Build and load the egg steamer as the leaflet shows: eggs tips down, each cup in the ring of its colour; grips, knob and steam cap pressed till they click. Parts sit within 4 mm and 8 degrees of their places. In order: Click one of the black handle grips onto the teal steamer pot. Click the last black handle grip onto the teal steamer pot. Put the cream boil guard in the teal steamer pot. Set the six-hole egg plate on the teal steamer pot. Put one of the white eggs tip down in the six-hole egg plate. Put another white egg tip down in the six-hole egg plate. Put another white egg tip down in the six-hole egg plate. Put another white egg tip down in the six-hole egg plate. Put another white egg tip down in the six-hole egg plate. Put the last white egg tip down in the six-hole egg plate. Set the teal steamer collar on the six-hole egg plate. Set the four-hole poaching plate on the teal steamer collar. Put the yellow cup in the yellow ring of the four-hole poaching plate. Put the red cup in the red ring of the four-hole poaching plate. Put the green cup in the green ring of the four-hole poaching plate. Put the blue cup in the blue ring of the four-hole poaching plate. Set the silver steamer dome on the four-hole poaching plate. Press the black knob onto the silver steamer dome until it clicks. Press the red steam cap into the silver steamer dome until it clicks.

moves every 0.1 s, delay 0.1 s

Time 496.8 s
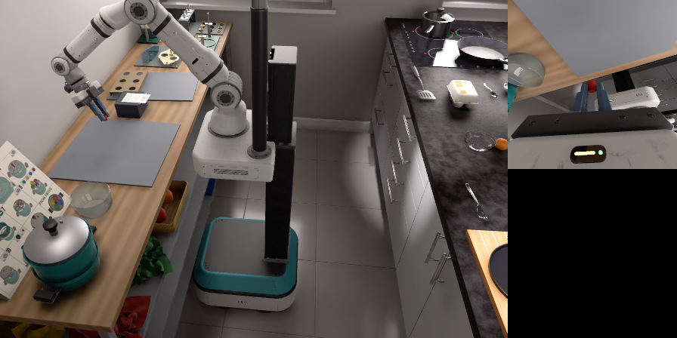C541 R354724577545587478545499589015e406622590

R497496430499523501500
R496496429499522500500
R496497429499522500500
R496497430499522501500
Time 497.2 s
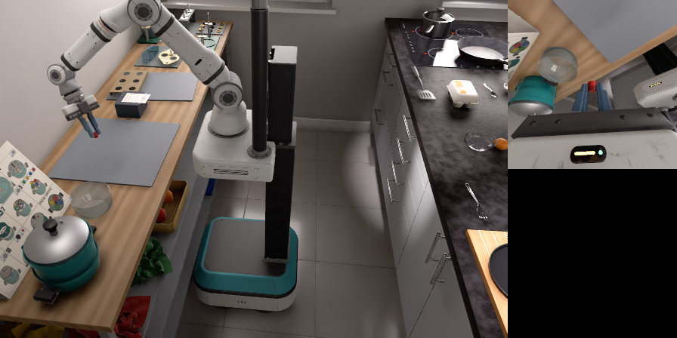C541 R353721547535587465572499570015e410620580

R497497430499521501500
R496497430499520501500
R495498430499519501500
R496499431499519501500
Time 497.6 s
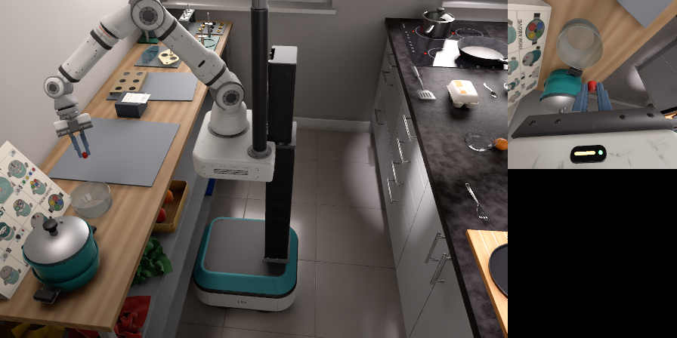C541 R352720517522587456590500544015e413619570

R496500431499518501500
R496500430499517500500
R496502431499517500500
R496504437499515501500
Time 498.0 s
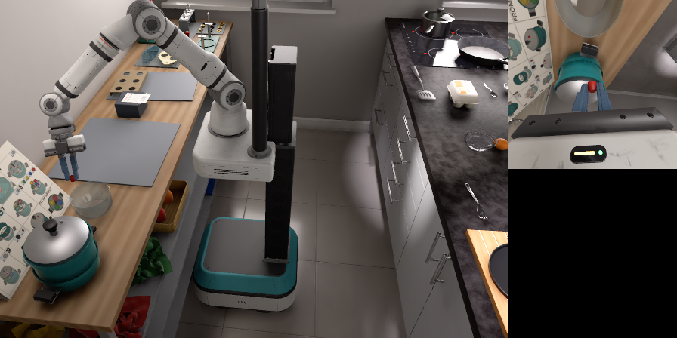C541 R352720488510587452598500519015e415622557

R497505445499512501500
R497507459499508501500
R498509474499505501500
R499505487499503500500
